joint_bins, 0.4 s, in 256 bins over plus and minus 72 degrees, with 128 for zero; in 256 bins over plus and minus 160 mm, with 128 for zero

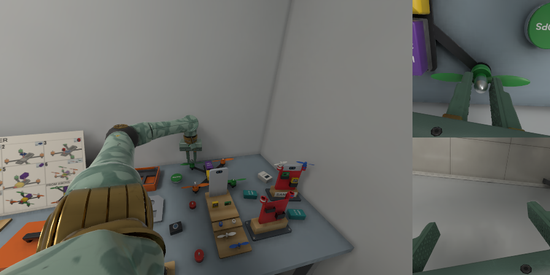R joints 153 80 -139 125 -116 105 -172, 398 -380 137, 0 0 -100, 0 100 0, 110. L joints -6 88 12 78 121 -101 79, 396 645 62, 0 0 -100, -87 49 0, 22. Torso joints 236. Base. Head 60 26. Camera 157 79 501, 45 78 -44, 86 -50 0

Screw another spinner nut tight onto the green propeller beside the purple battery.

128 128 128 128 128 128 128 255 126 128 130 128 128 129 209 52 128 128 128 128 128 128
